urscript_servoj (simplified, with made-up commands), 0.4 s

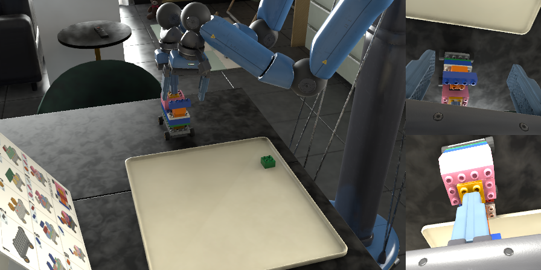R joints -7 14 100 5 -114 -82, 508 -148 892, 0 8 -100, -100 -1 0, 0. L joints -26 19 103 0 -112 -63, 511 2 946, 16 -8 -98, 99 1 16, 94. Torso joints 693. Base. Camera 747 1131 1542, -21 -82 -53, -97 26 -1
right: servoj([-0.1144, 0.2522, 1.7513, 0.0915, -1.9886, -1.4306])
right: rq_move(255)
left: servoj([-0.4600, 0.3325, 1.8060, 0.0005, -1.9567, -1.1030])
left: rq_move(0)
set_torso([0.693])
set_base([0.000, 0.000, 0.0000])

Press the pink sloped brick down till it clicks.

right: servoj([-0.0925, 0.1872, 1.8956, 0.1052, -1.9610, -1.4310])
left: servoj([-0.4612, 0.3310, 1.8083, -0.0003, -1.9572, -1.1022])
set_base([0.000, 0.000, -0.0001])
